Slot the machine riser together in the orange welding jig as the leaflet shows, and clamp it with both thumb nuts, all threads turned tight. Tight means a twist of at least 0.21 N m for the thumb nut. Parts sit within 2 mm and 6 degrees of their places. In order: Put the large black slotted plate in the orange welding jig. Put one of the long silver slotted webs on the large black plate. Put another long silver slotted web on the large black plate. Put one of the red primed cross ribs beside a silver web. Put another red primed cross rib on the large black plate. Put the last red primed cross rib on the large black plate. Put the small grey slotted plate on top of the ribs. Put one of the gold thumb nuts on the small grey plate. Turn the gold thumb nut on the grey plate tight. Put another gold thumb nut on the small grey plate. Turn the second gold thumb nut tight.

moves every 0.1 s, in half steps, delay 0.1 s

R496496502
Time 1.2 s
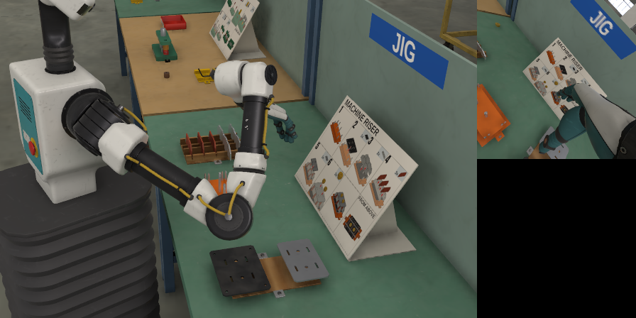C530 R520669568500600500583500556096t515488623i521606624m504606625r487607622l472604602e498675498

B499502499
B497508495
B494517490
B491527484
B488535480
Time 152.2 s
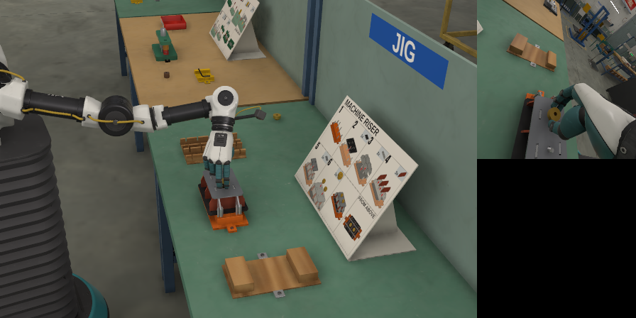C530 R494713592500600500485500401023t514528624i524566625m506566625r490543556l478542550e417676620

hold
Rt504511498m500495499
R496496500500498500500t502504499i500498499m500498499
R496496500500492500500t500499500i500501500m500501500
R496498502500474500500t500497500i500503500m500503500
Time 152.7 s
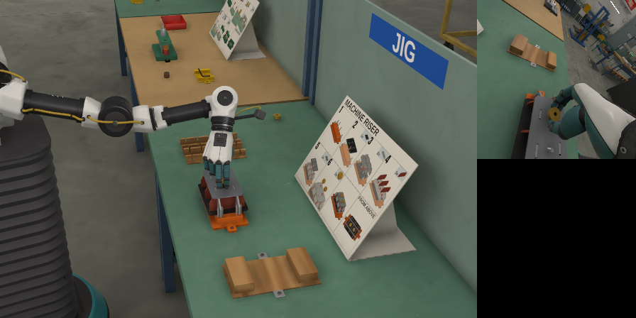C530 R494713592500600500487500401025t514527624i524566625m506567625r490543556l478542550e417677619

R496496502500454500500
R496496500500442500500
R496496500500434500500t500499500r500499501l500500501
R497498499500420500500t501499500i500501500r500498504l500499503
R497498499500404500500l501497504
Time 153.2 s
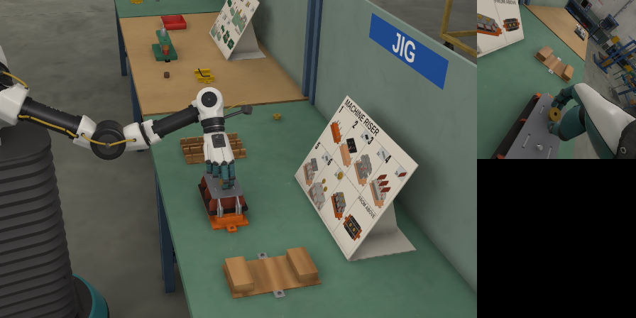C530 R494713593500600500531500405029t514525624i524569625m506569625r490543556l478542551e411692614

R496496500500396500500r500498506l500499504
R496494500502394499500l500499502
R498496501502392499500m500501500r500499504l500500502
R498496501502392499500r500501503
R498496501502392499500r500500502l501500502
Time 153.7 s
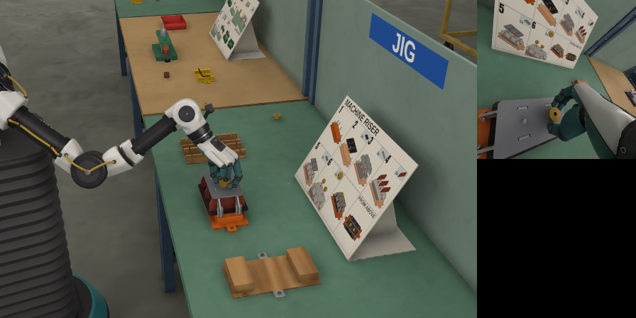C530 R494713592500600499595500468030t514524624i524570625m506570625r490540563l478540556e402704594

R498494501502394499500r500500502
R498494501502396499500l500500502
R498494501504400500500l500500502
R498494501504402500500
R497494499502406499500
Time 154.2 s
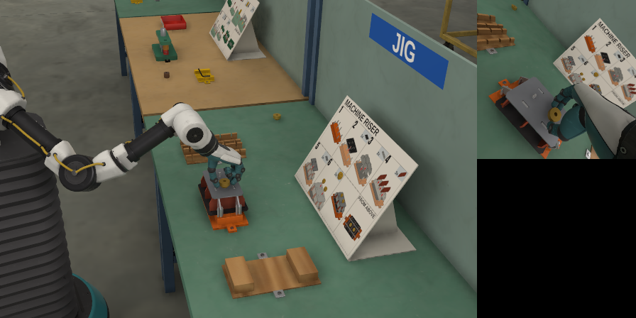C530 R494713593500600499583501556031t514524624i524570625m506570625r490540566l478539559e401696576

R497496499502422499500
R496494502502442499500
R496494502502456499500
R496494502500460500500
R496496502500460500500
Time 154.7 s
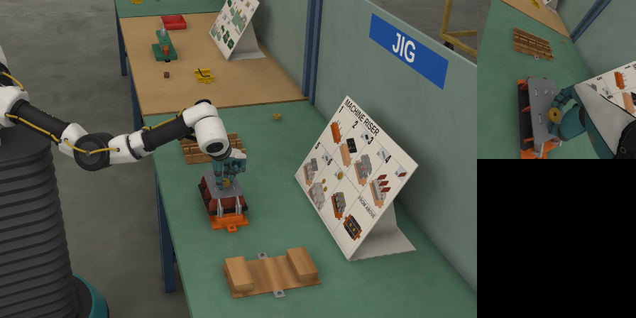C530 R495713592500600500536500593031t514524624i524570625m506570625r490540566l478539559e413680585

R496496505500468500500
R493494504
R492494502
R493496499499500498500t501500500
hold
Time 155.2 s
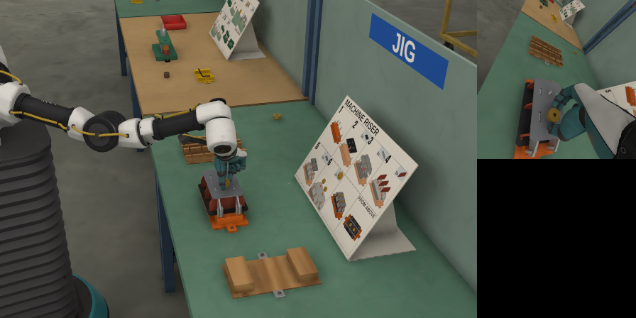C530 R495713592500600501522499598031t515524624i524570625m506570625r490540566l478539559e416672589

hold
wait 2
R492496502
R489496501
hold
hold
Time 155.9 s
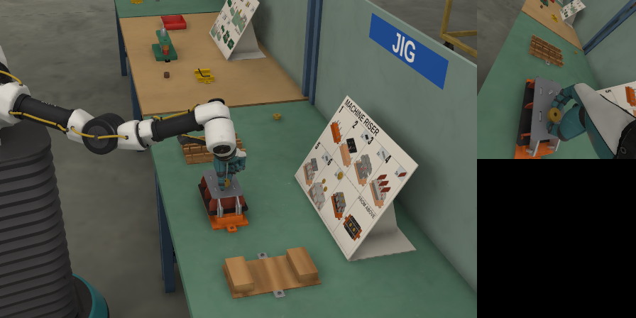C530 R494713592500600500522500598031t515524624i524570625m506570625r490540566l478539559e416674588

hold
R496496505500504500500t500504500i500496500m500496500
R497496504500510500500
R496496500498526501500t500504500m500496500
R496496500500540500500t500502500i500501500m500501500
R494496501500548500500t500507498i499499499m500499499r500500498l500500499
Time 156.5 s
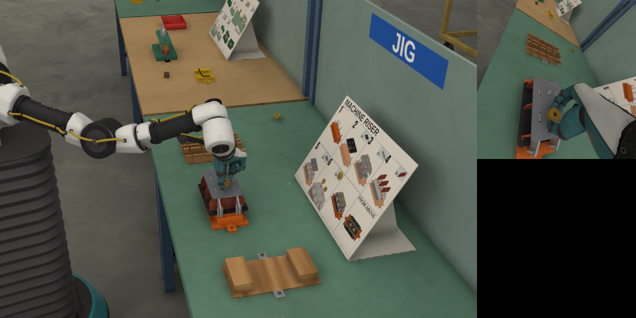C530 R494713592500600500534500594025t515526624i524566625m506566625r490540566l478539559e412682584

R494496501500550500500t502512497i499496499m500496498r500500497l501500497
R496496502500562500500i499495499
R496496502500578500500t502508498m500496499r500500497
R496496502500592500500i500495499r500500497l500500498
R496496502500600500500t502510498i500494499m499495499l500500498
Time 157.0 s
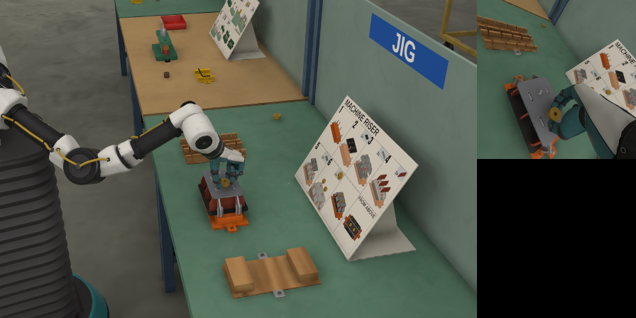C530 R494713592500600499574501568024t514528624i523567625m507567624r490540563l479540556e403693576

R497496504502606499500t503511497r500500497l500501498
R497496504500608500500t503512497i499493498m499494498l500501498
R496496502500608500500t503513497m500494498r500501497l500501498
R496496502498608501500i499492498l500501498
R496496502499608503500l500501498
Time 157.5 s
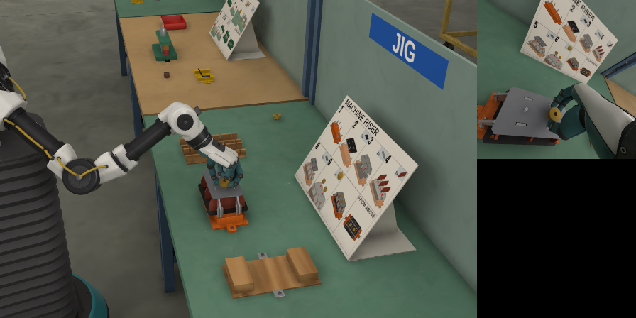C530 R494713592501600501596499474023t515528624i524566625m506566625r490540558l479541553e401705591

R497496504499608503500r499501499
R497496504499608503500
R497496504497606504500
R496496502497596504500i498493498r500501499
R496496502498578501500
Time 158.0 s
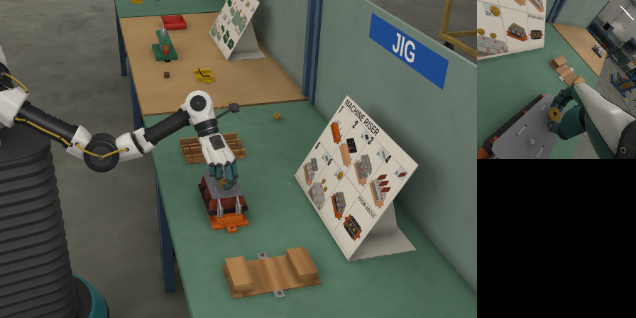C530 R494713592501600501544501410023t515527624i524565625m506565624r490541557l478542551e409697610

R496496502498564501500
R496496502499556503500t503512497i499494499m500496499r500501499
R496496502501546502500t503510498i500495499m500497499
R495496503500526500500
Rt503509498
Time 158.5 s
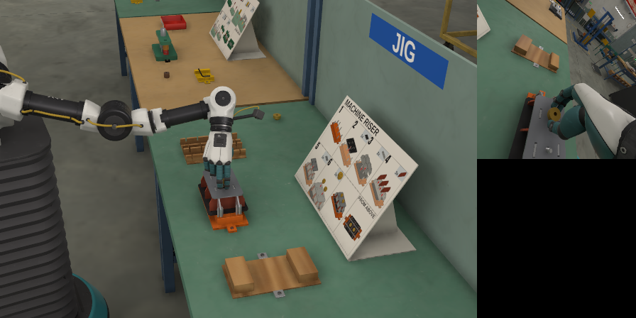C530 R494713592500600500486500401023t515527624i524566625m506566625r490543556l478542551e417676620

hold
hold
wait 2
R498496501
hold
hold
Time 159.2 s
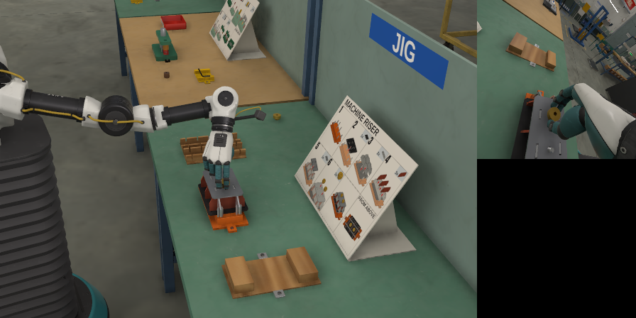C530 R494713592500600500485500401023t515528624i524566625m506566625r490543556l478542551e418675620

R496496500500496500500t502508498i499495499m500497499
R496496500500488500500t501503500i500498500m500499500
R498496501500470500500t500499500i500501500m500501500
R498496501502452499500t500497500i500503500m500503500
R496498500502440499500t500497500m500503500
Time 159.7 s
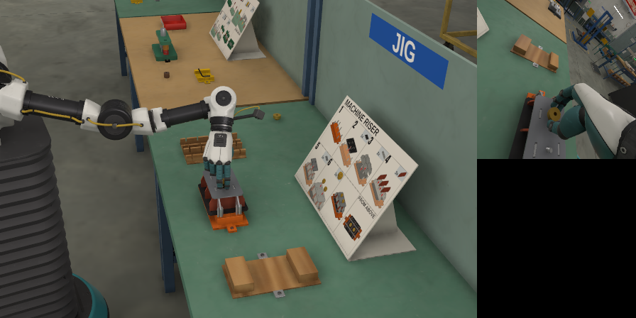C530 R494713592500600500494500400025t516527625i524567626m506567625r490543556l478542551e416680619

R496496500499430498500
R496496500499416498500i500501500r500500501
R496496500500404500500r500499502l500499501
R497496499500396500500r500498506l500498505
R497496499502392499500r500499504l500499504
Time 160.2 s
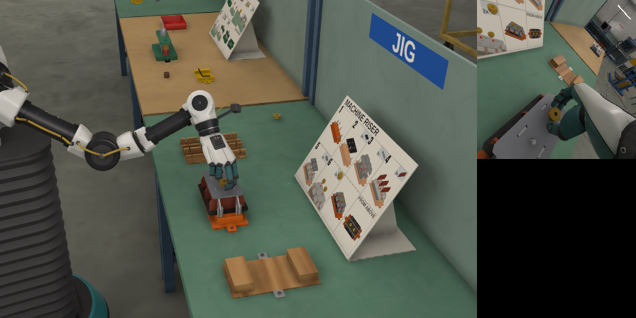C530 R494713593500600500565500424030t515524625i524570626m506569625r490542557l478541552e405702603

R497496499502392499500r500499503l500499503
R498494501502390499500r500498503l501498503
R498494501502392499500r500498504l501499503
R496494502502394499500m500501500r500499503l501499503
R496496502502398499500r500500502
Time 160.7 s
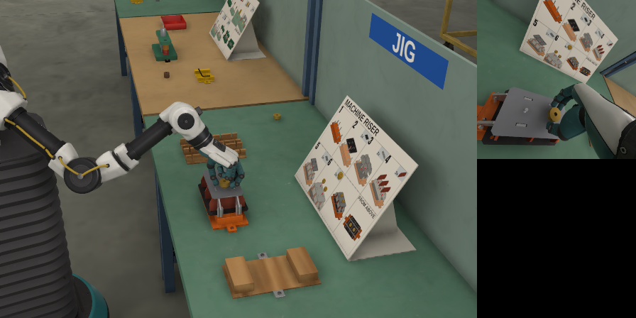C530 R494713592500600499600500509030t515524625i524570626m506569625r490539564l479539558e399701579

R498494501504398500500r500501501l500500501
R500494500504402500500r500501501l500501501
R499494498502408499500r500501501
R498494501502426499500
R496494502502446499500
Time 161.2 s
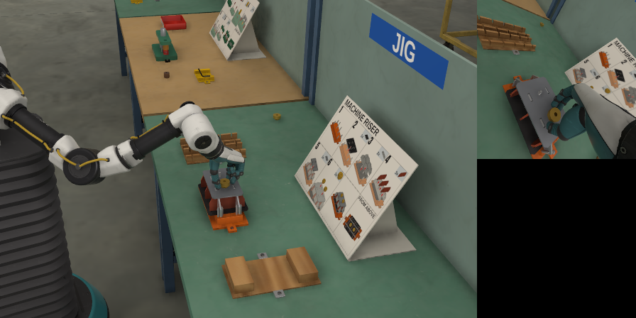C530 R494714592500600499559500581031t515524625i524570626m506570625r490540566l479539559e408688580

R496494502500458500500
R496496500500460500500
R496494502500460500500
R495496503500470500500
R493494504
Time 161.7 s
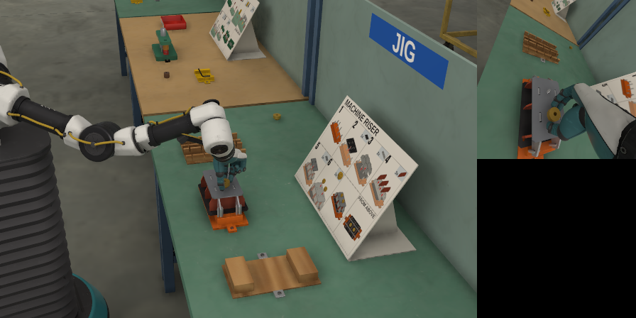C530 R495713592500600501525499597031t515524625i524570626m506570625r490540566l479539560e417672589

hold
R494494501499500498500
hold
hold
hold
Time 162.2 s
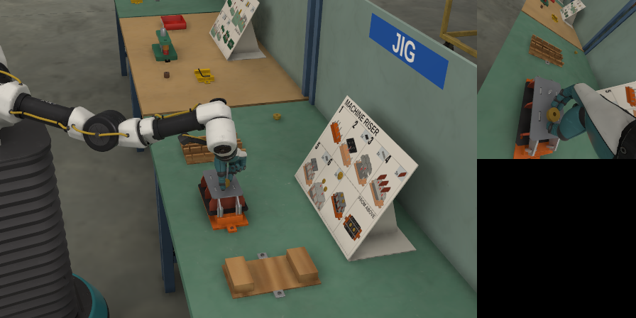C530 R495713592500600500521500598031t515524625i524570626m506570625r490540566l479539560e417672590

R492496502
hold
hold
R492496502
hold
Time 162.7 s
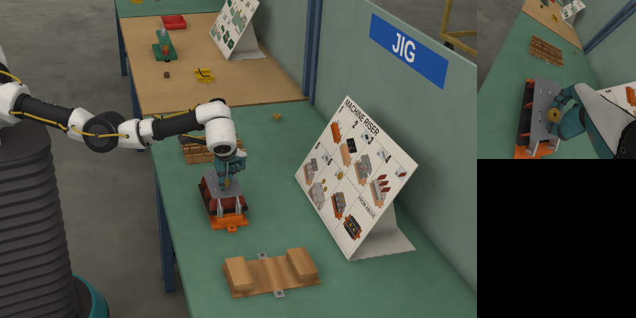C530 R494713592500600500522500598031t515524625i524570626m506570625r490540566l479539560e416673589

hold
hold
R496494500500504500500t500505500i500495500m500495500
R496494500500510500500
R496496500500526500500
R494498501500540500500t500504499m500501500
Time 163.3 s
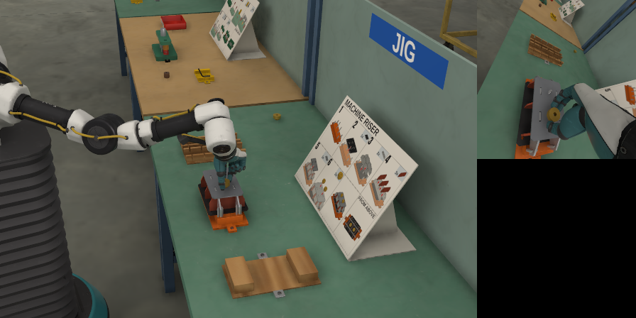C530 R494713592500600500526500596026t515526625i524566626m506566625r490540566l479539560e414678586

R494498501500546500500t500509498i499497499m500499499r500500498l500500498
R494496501500550500500t502513496i499495498m500496498r500500497l501500497
R496496502500560500500t502511497
R496496502500576500500t503512497i499493498m500493498r500500497l501501497
R496496502500592500500t503513497i498492498r500500497
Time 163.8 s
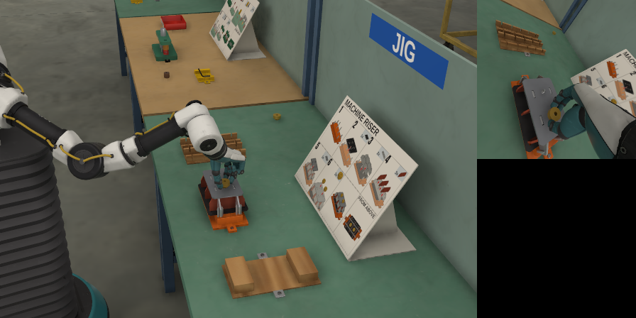C530 R494713592500600499566501575023t514528624i524566625m506566625r490540563l479539557e404692576

R496496502500602500500l500500498
R497496504502606499500r500500497l500500498
R498496501500606500500i499492498l500500498
R498496501500608500500
R498498501498610501500t502511497i499493498m500495498r500501498l500501498
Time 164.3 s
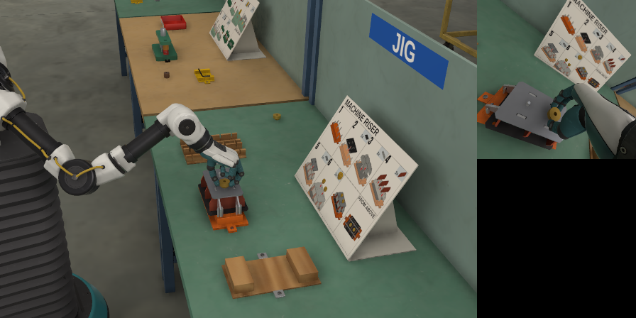C530 R494713592500600501600500495022t515528624i524565625m506566625r490540559l479540553e400704586

R496498502498610501500i499494499m500496499
R496496502499610503500t501510498i499495499
R496496502499608503500m500497499r499501499l500501499
R496496502499606503500t501509498r499501499
R496496502497598504500t502508498i499496499m500498499
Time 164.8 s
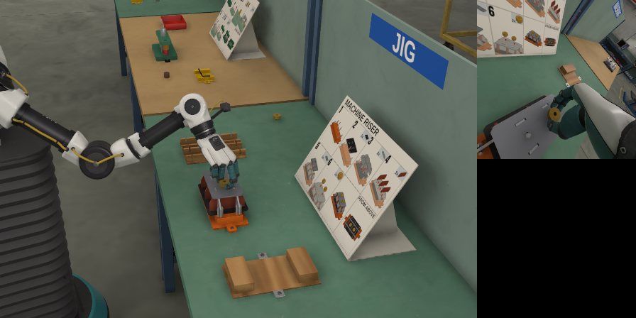C530 R494713592501600501554500416023t515528625i524565625m507566625r490541557l478541551e408698610

R496496502498580501500t502507498i499497499r500501500
R496496502498562501500l500500501
R496496500500556500500r500500501
R496496502500548500500t502510498i499495499m499496499
R496496502500528500500t503513497i499494499m499495499r500501500l501500500
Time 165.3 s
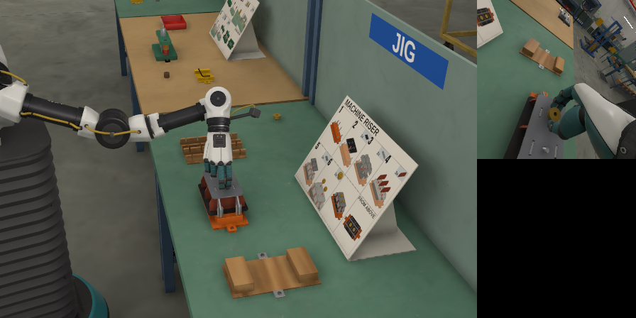C530 R494713592500600500493500400023t515527624i524565625m507566625r490542557l478542552e417679619

Rt503514496i499493498m500495498r500501499
Rt503512497l500500499
R496496500500500500500t502511497i499494498m500496498
Rt502510498m500496499r500500499
Rt502511498
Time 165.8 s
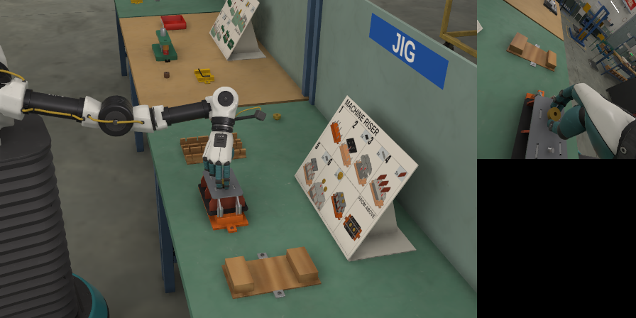C530 R494713592500600500485500401022t515528624i524565625m506566625r490543557l478542551e417676620

Rt502512497
hold
Rt502510498
R497496499t502509498i499495499
Rt502508498m500496499
Rm500497499
Rt503508498i499496499
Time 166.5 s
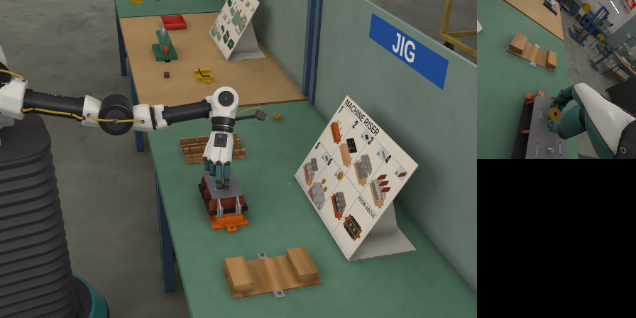C530 R494713592500600500485500401023t515527624i524565625m506566625r490543556l478542551e418675620

Rl501500500
Rt502507498i499497499m500498499
R496496500500498500500t501503500i500498500m500499500
R496496500500492500500t500499500i500501500m500501500l499500500
R497496499500476500500t500497500i500503500m500503500
R496496500500456500500t500497500i500504500m500504500
R496496500499444498500
R496496500499434498500m500501500l501500500
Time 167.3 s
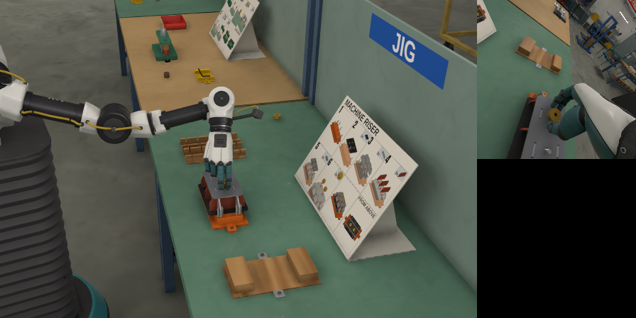C530 R494713592500600500506500400030t515524625i524568625m506569625r490543556l477542551e413688616

R496496502502420499500
R496496500500406500500i500501500r500499502l501500501
R496496500500398500500r500499504l501497503
R497496499500392500500r500497505l501497506
R498496501502390499500m500501500r500499506l500499504
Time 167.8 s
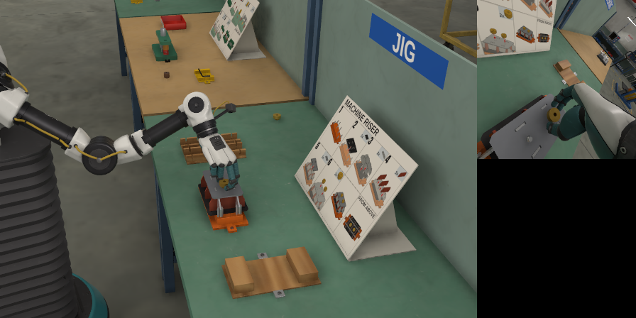C530 R494713592500600500574500433031t515523625i524570626m506570625r490542559l478540553e404703600

R498496501502390499500l500500502
R496496502502394499500r500500504l500500502
R498494501502394499500
R498494501502396499500r500500502
R497494499504396500500l501500502
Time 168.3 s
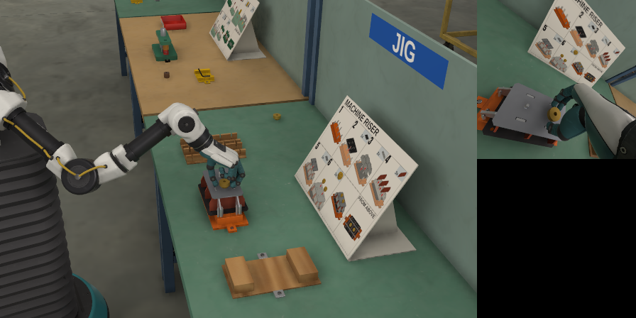C530 R494714592500600499598500522032t515523625i524570626m506570625r490540565l478539558e400699577

R498494501504400500500
R500494500503406501500
R498494501502422499500
R496494502502442499500
R496496500502456499500
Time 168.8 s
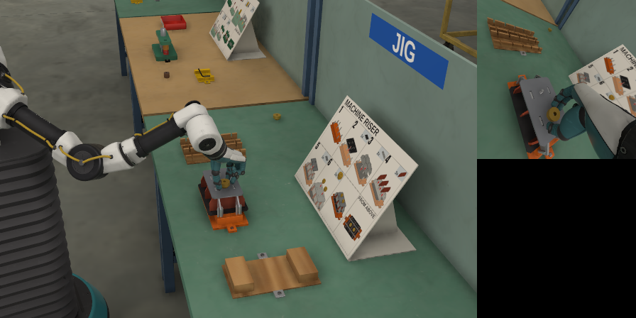C530 R494713592500600500553500585032t515523625i524570626m506570625r490541566l479539559e409686581

R496494502500460500500
R496496502499462498500
R496494505499466498500
R492496502500480500500
R492494502500492500500
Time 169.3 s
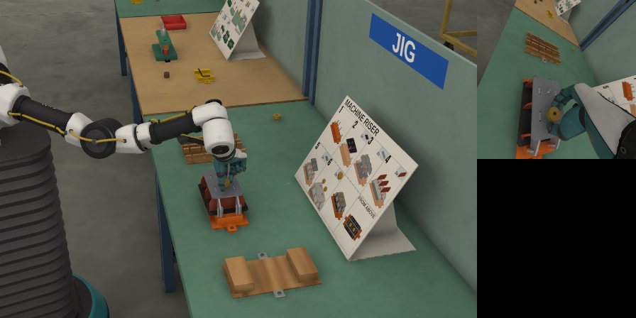C530 R495713592500600501523499597032t515523625i524570626m506570625r490541566l479539559e416672589

R493496499
hold
hold
hold
hold
R493496504
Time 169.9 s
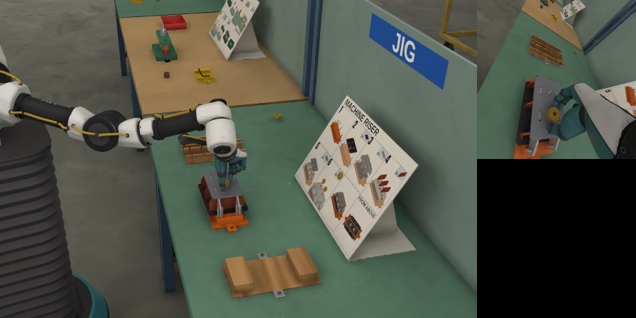C530 R495713592500600501522499598032t515523625i524570626m506570625r490541566l479539559e417672589

hold
hold
R492496502500504500500t500503500i500497500m500498500
R491496500500510500500t500506500i500495500m500496500
R493496499498526501500t500505500m500496500
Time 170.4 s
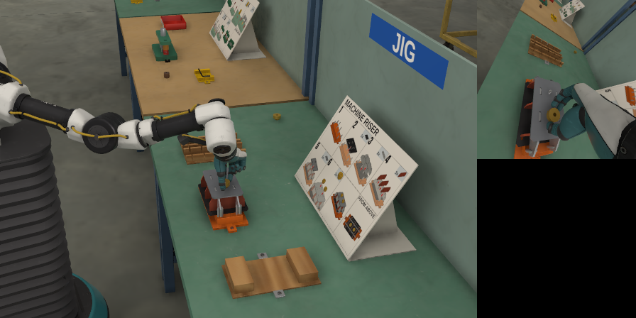C530 R494713592500600500525500597028t515525625i524568626m506569625r490541566l479539559e415675588

R496496500500540500500t500502499i500499499m500501500
R494496501500548500500t501505498i499498499m500500499r500500499l500500499
R494496501500550500500t502510498i499496499m500497499r500500497l500500498
R496496502500564500500t502513496i499493498m500494498l501500497
R496496502500580500500t502512497r500500497
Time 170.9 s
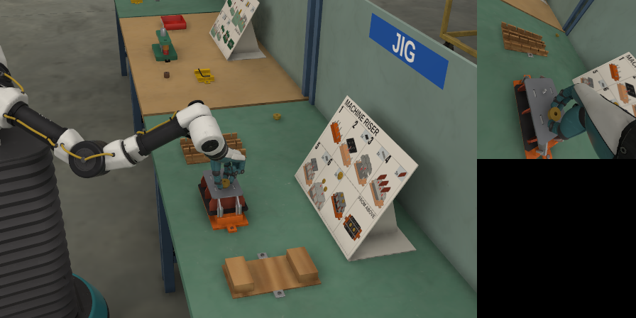C530 R494713592500600500557501582024t514528624i524567625m506568625r490541564l479539558e408687580

R496498502500594500500t502513496i499492498m500494498r500500497l501501497
R496498502500602500500t502513497
R498496501502606499500t502512497r500500497l500500498
R498496501500606500500r500500497l500500498
R498498501500610500500
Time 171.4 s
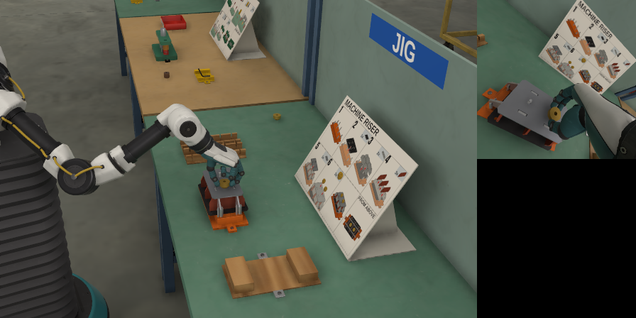C530 R494713592500600501600500502022t514529624i525566625m506567625r491540560l479540554e399702581

R498498501498608501500r500501497l500501498
R498498501498610501500
R498496501499608503500
R497496499499608503500r499501499l500501499
R496496500497604504500
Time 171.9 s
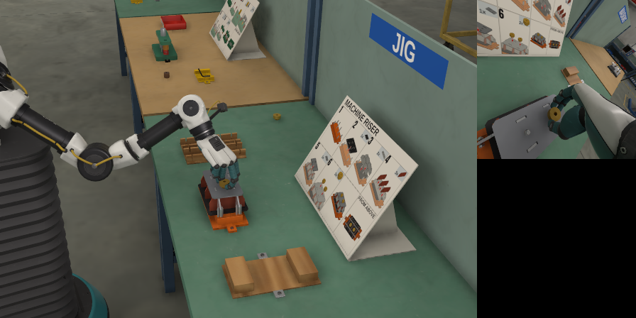C530 R494713592501600502560501420022t514528624i524565625m506566624r490541557l479541552e407700606

R496496500496596502500
R496496500498578501500t503514497r500501499
R496496500498564501500
R496496500500556500500
R496496500500544500500
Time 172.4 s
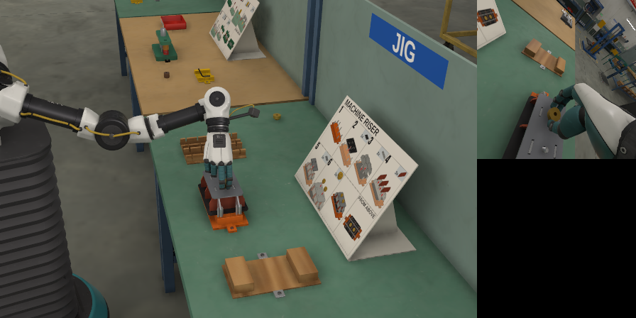C530 R494713592500600500496500400022t515528624i524565625m506566624r490542556l478541551e416682618

R494496501500524500500t502513497i498494499
hold
Rt502511497i498495499m500496499
R496496500500500500500t501510497m500497499
Rt501509497
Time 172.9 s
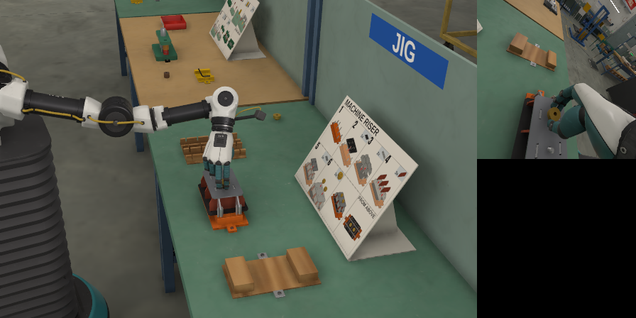C530 R494713592500600500485500401023t515528624i524566626m506566625r490542556l478541551e417676620

Rt501509498i499495499
Rt501508498i500496499m500497499
R494496501500496500500t500503500i500499500m500499500
R494496501500490500500t500499500i500501500m500501500
R496496500500472500500t500497500i499503500m500503500
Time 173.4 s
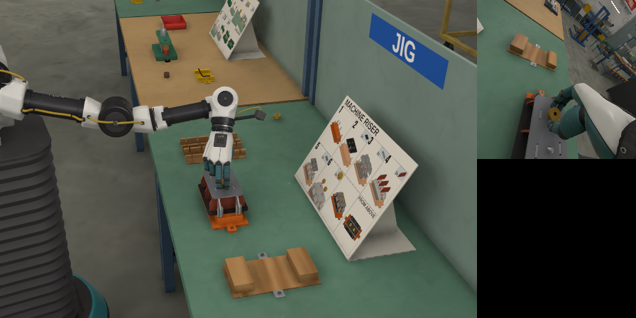C530 R494713592500600500488500401025t515527625i524566626m506567625r490542556l478541551e417678619

R496496500500452500500t500497500i499503500m500503500
R496496500499440498500
R496496500499428498500i500502500m500499500r500500501l500500501
R497498499502410499500m500499500r500500503l500500503
R497498499502396499500m500500501r500499504l500499503
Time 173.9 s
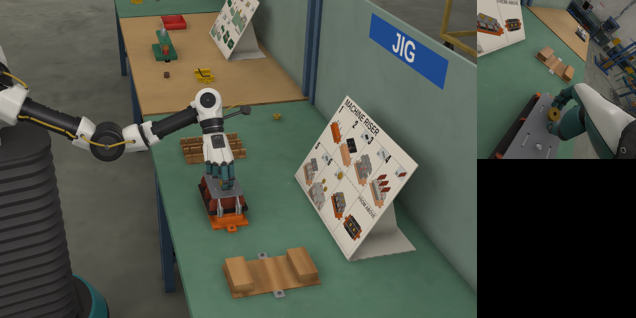C530 R494714592500600500543500410030t515524624i523570626m506569625r490542557l478541552e409697611

R497496499500392500500r500498507l501498505
R496494502499394498500m500501500l500499503
R496494502502392499500r500500503l500500503
R498496501502392499500r500500502l500500502
R498496501502392499500r500500502
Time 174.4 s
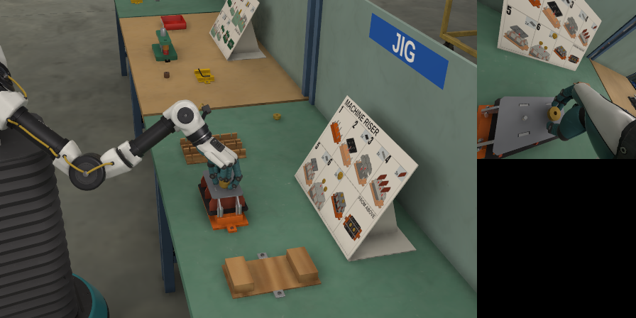C530 R494714592500600499598500483031t515524624i523570626m506570625r490541564l478540557e400704587

R498496501502394499500
R498494501504396500500l500500501
R498494501504398500500r500500501
R498492501504404500500
R498494501502410499500l501499501
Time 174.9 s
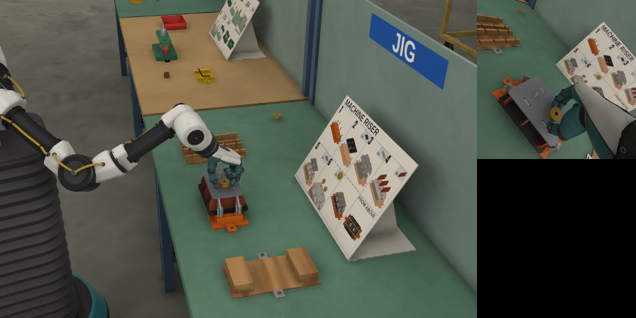C530 R494714592500600499574501567031t515524624i523570626m506570625r490540566l478540559e403693576

R498494501502428499500
R496494502502444499500
R496494502500454500500
R496494502500456500500
R496494502500462500500
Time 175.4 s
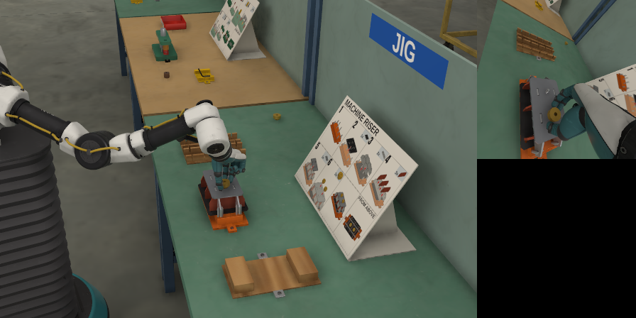C530 R494714592500600500532500595031t515524624i523570626m506570625r490540566l479539560e413679586

R495494503499476498500
hold
hold
hold
R494496501
Rt500505500i500494500m500495500
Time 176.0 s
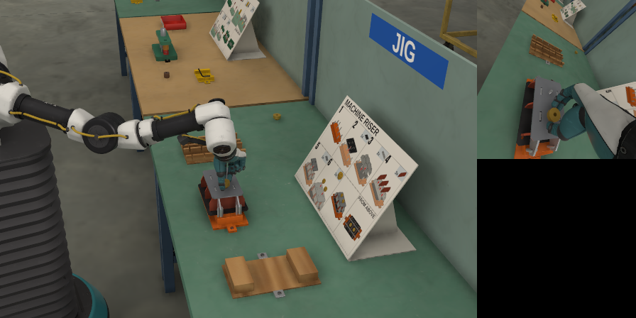C530 R494713592500600500522500598031t515524624i523570626m506570625r490540566l479539560e416673589

R494498501500504500500
R496498500500512500500t500502500i500498500m500498500
R496498500500528500500t500504499i500499499r500500499l500500499
R494498501500542500500t500509498i500497499m500498499r500500497l500500498
R494498501500548500500t501513496i499494498m500496498l501500497
